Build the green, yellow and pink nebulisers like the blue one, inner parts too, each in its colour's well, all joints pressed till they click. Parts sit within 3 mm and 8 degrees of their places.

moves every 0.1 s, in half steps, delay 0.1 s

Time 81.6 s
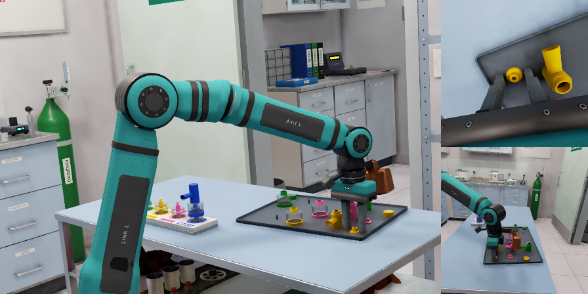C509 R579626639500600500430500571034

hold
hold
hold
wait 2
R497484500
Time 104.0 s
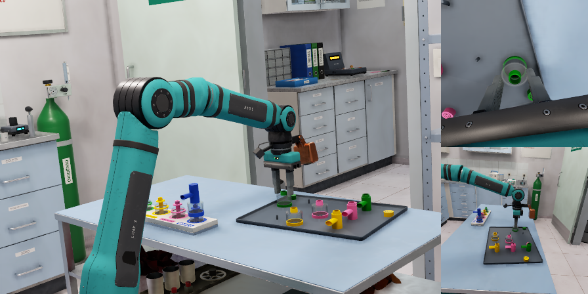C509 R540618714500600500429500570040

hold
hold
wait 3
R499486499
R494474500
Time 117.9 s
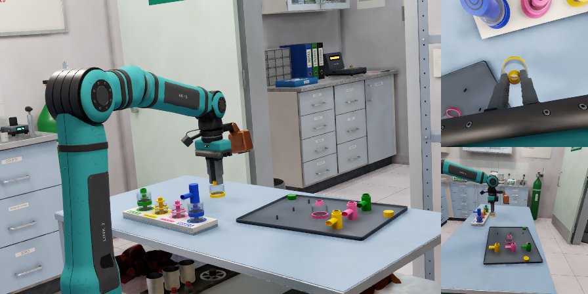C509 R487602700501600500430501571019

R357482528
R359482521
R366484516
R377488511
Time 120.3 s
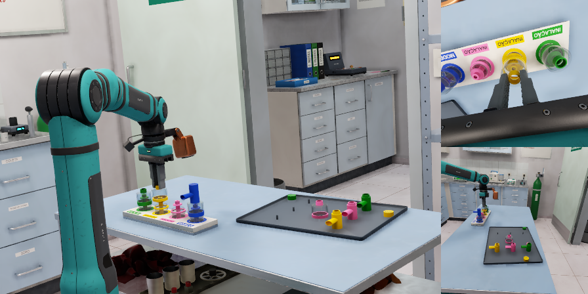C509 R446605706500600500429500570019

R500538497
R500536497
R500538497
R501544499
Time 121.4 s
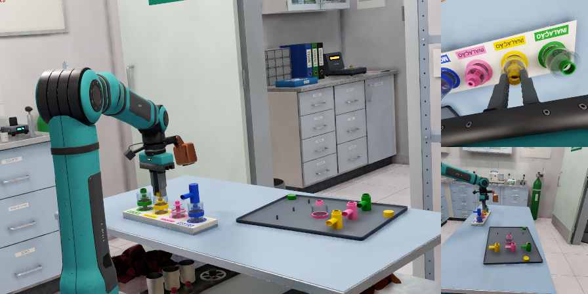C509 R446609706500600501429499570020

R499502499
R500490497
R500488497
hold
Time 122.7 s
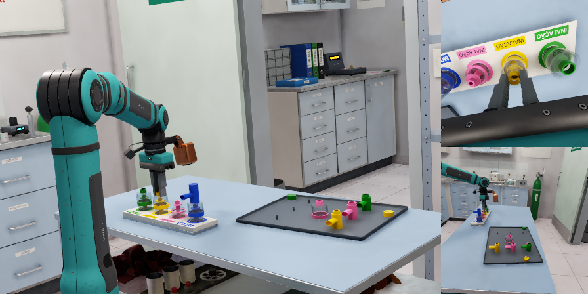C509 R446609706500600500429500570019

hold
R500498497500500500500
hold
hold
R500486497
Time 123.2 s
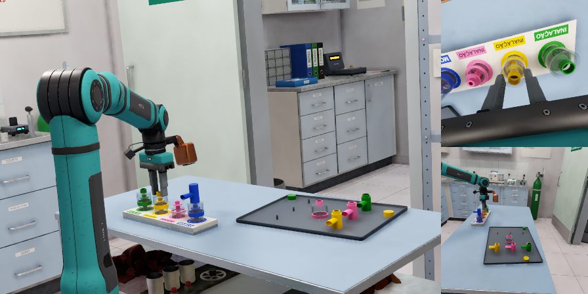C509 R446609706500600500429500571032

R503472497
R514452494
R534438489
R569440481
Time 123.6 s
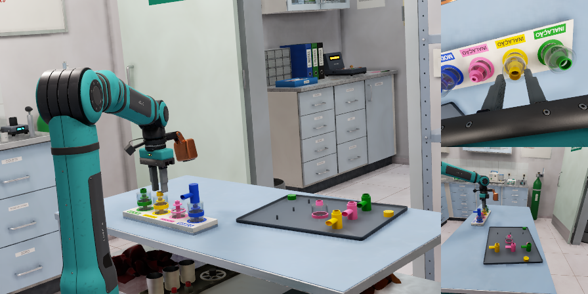C509 R447605706500600500429500571032

R600450476500500500508
R624470468
R636484466
R641496463
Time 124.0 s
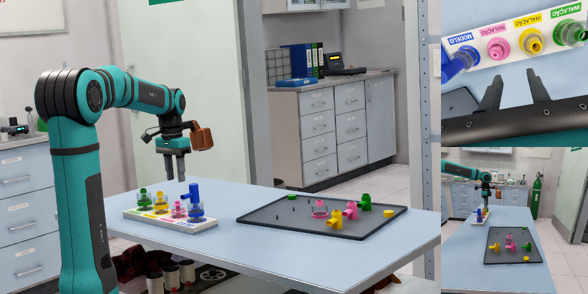C509 R462598703500600500429500571040

R643504461
R644510463
R643516464
R643518464
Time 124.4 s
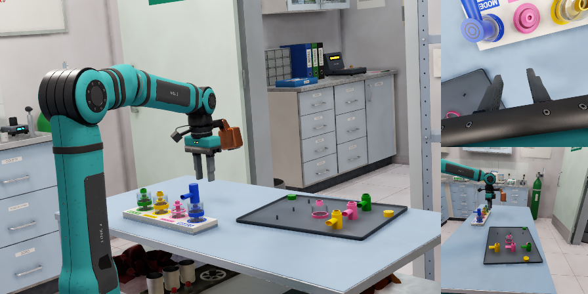C509 R484599697500600500429499571040

R643520464
R641518463
R643520464
R643518464
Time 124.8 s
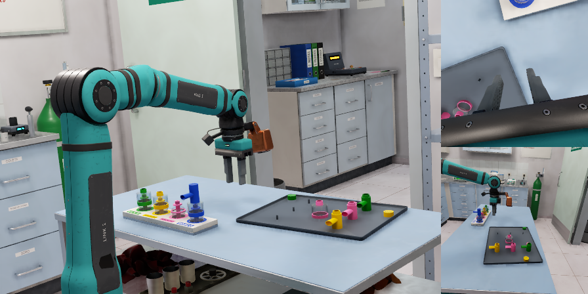C509 R507602692500600500429499571040

R643520464
R643520464
R643520464
R641520463
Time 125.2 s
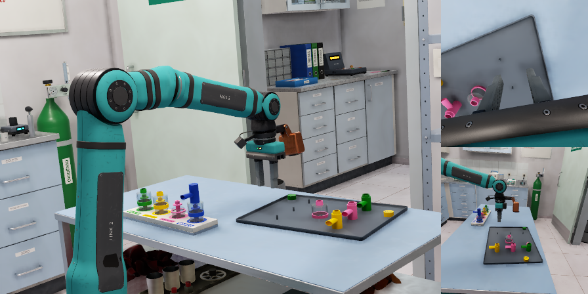C509 R529605687500600500429499571040

R640520464
R631518467
R619516471
R593512477
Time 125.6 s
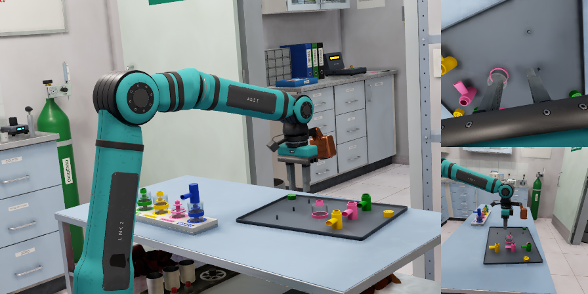C509 R551608681500600500429500571040

R566508481
R537502489
hold
R504498499500500500500
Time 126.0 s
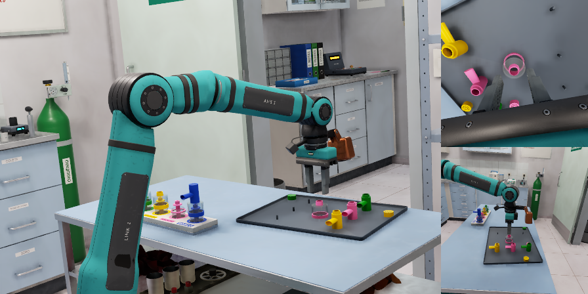C509 R562610679500600500429500571040

hold
hold
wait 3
R496496501
hold
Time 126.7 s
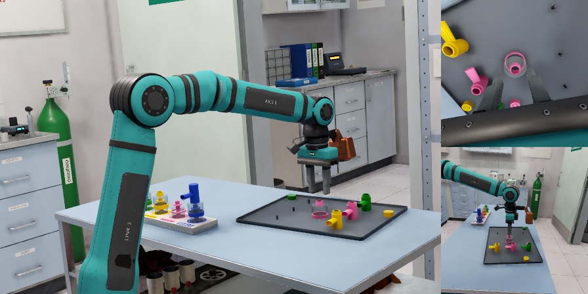C509 R563610679500600500429500571040

hold
hold
R497498500
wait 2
R497506500
R497516500
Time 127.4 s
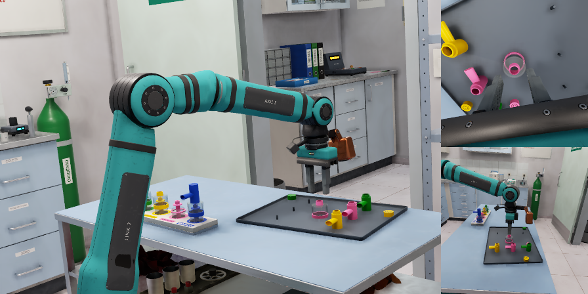C509 R562610679500600500429500571040

R497530500
R499538499
R499536499
R499530499
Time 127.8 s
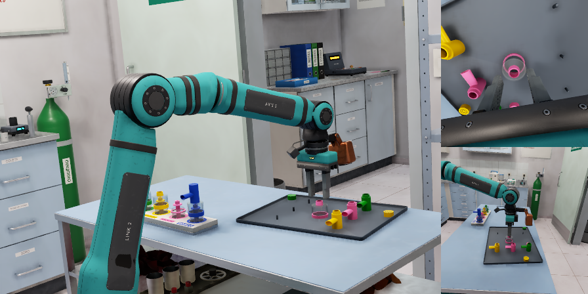C509 R562614679500600500429500571040

hold
hold
hold
hold
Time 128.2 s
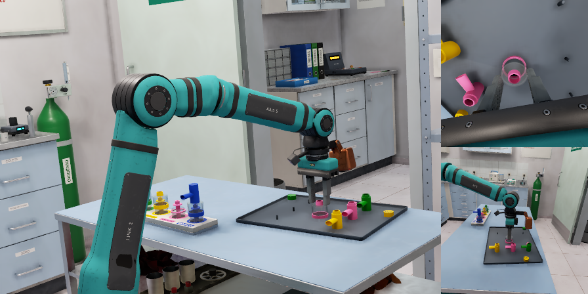C509 R562618679500600500429500571040

R497498500500500500474
hold
hold
hold
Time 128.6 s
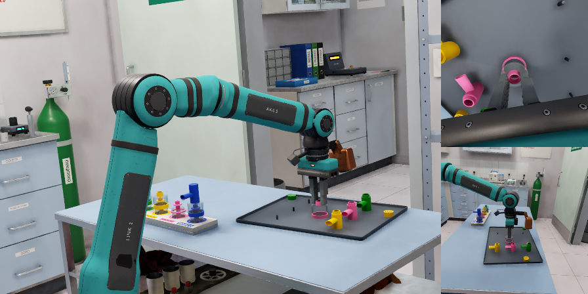C509 R562618679500600500429500571019

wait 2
R499486499
R494476500
R482464507
R462458518
R432456531
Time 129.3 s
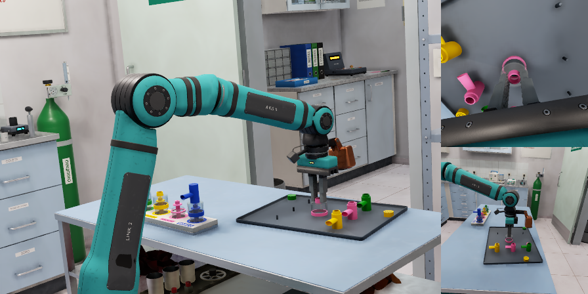C509 R562616679499600500429500571019

R407458543
R384462548
R374466550
R366472547
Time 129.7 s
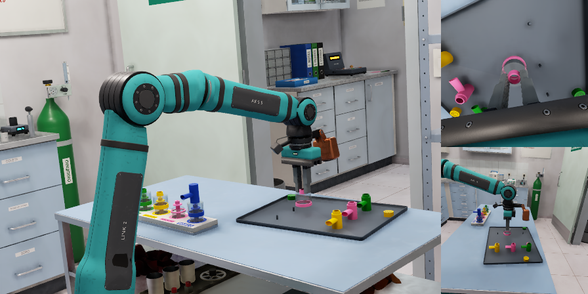C509 R549609685500600500429500571019

R364474543
R361476537
R360478533
R359478526
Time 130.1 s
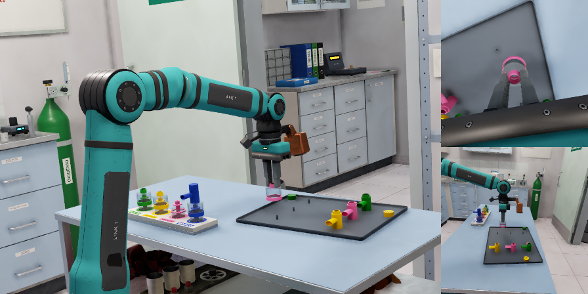C509 R528605692500600500429500571019

R357480519
R357480513
R357480507
R357480502
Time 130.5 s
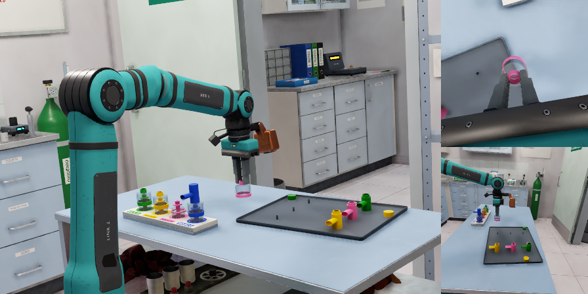C509 R506602696500600500429500571019

R357480496
R356480489
R359482483
R367486481
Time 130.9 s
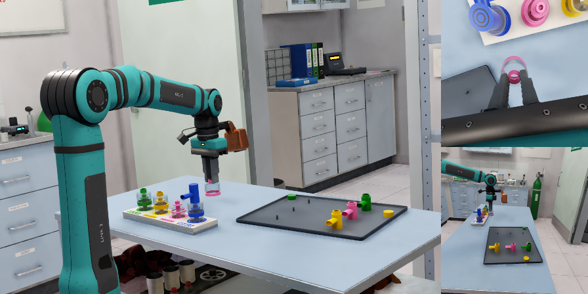C509 R483600696500600500429500571019

R381488478
R409494480
R436498485
R465500490
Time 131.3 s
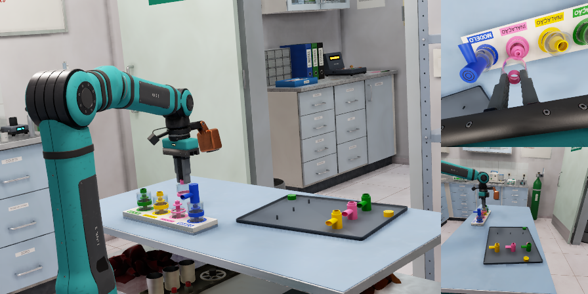C509 R464598693500600500429500571019

hold
R493498496
R497498497
hold
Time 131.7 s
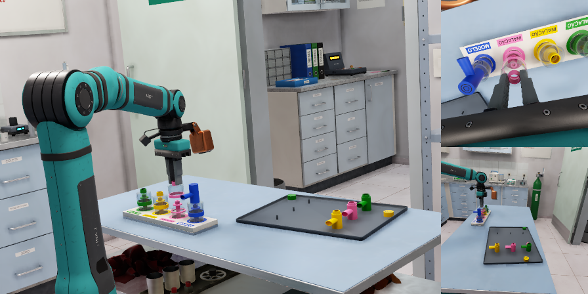C509 R460598692500600500429500571019

hold
hold
hold
hold
R501498496
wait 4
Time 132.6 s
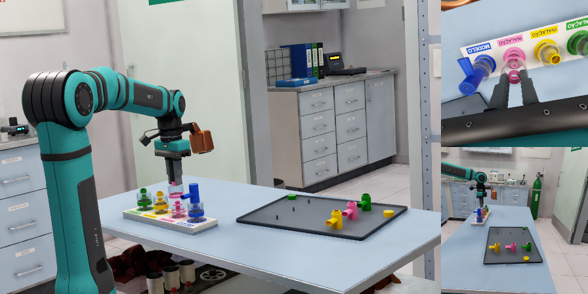C509 R460598692500600500429500571019

R500510500
R500524500
R500542500
R500552497
R500552497
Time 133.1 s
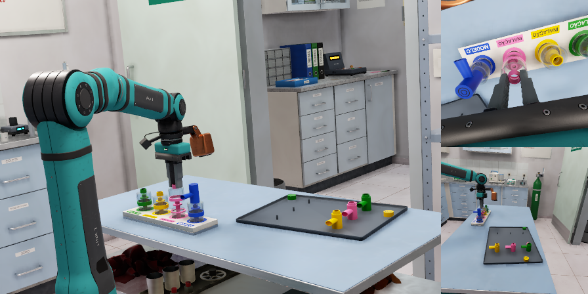C509 R460602692500600500429500571019

R500546497
R499540499
R499538499
R499542499
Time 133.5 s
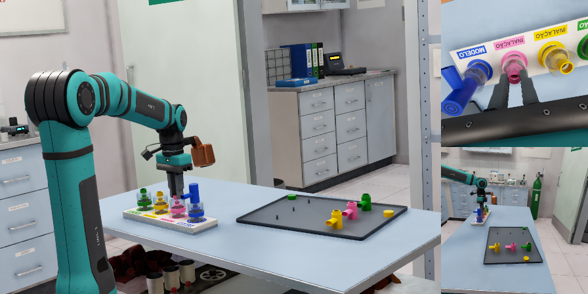C509 R460609692500600500429500571019

R499546499
R499546499
hold
hold
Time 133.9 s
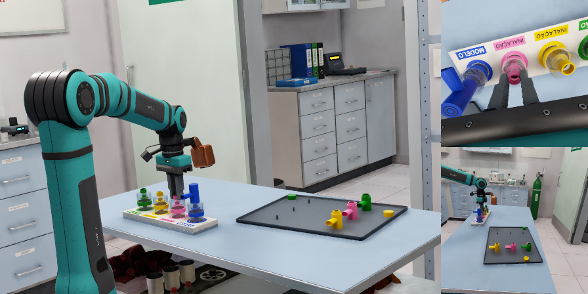C509 R460609692500600501429499571020

hold
R500540500
R500530500
R500518500
R499504499
R499496499
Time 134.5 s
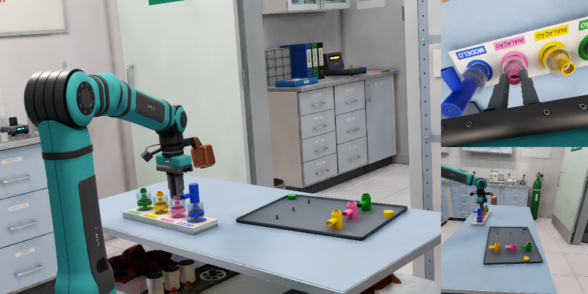C509 R460609692500600500429500571020

R499490499
R499490499
hold
hold
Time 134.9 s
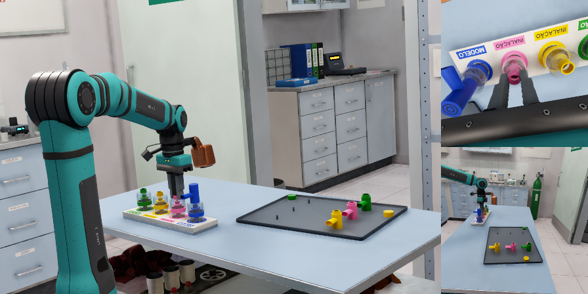C509 R460609692500600500429500571020

hold
hold
R500500497
R500504497
hold
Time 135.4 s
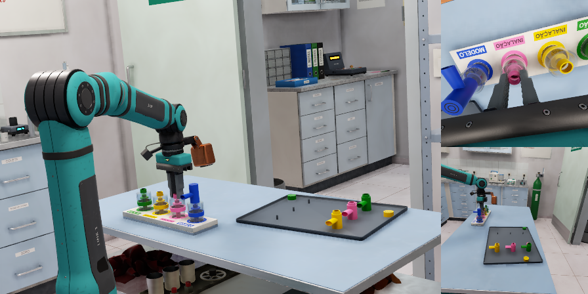C509 R460609692500600500429500571020

R499502499500500500512
R499500499
hold
hold
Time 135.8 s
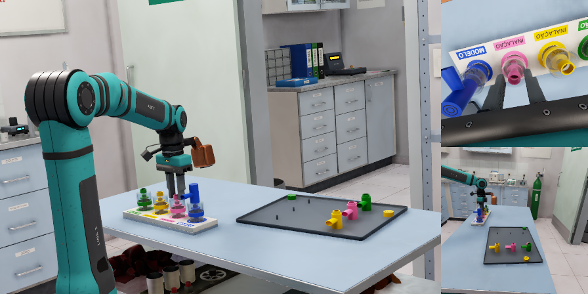C509 R460609692500600500429500571032

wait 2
R499486499
R503470500
R518448501
R541434507
R576438514
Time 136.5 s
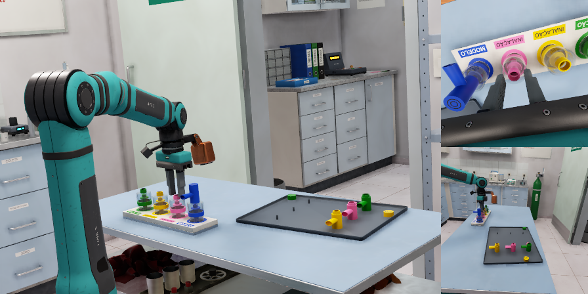C509 R460606693500600500429500571032

R609452521500500500508
R633470522
R646486521
R651496518
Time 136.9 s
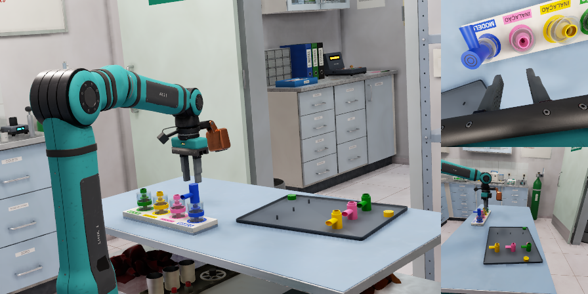C509 R475598696499600500429499571040

R653506514
R654512510500500497500
R654514507
R654514504
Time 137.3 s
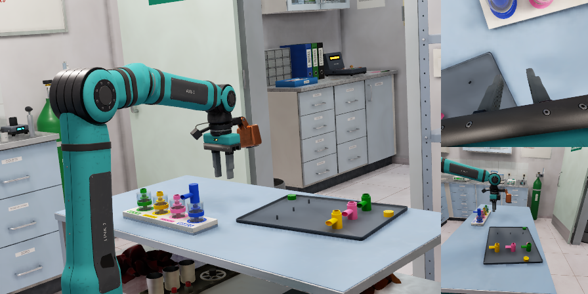C509 R499598699499600500429499571040

R653516500
R653518494
R653518491
R653518489
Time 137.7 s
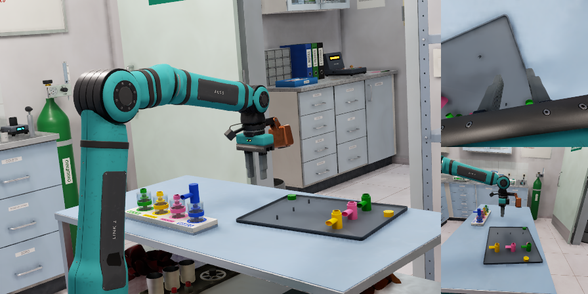C509 R523601699500600500429500571040

R651516484
R651516481
R650516477
R651518473
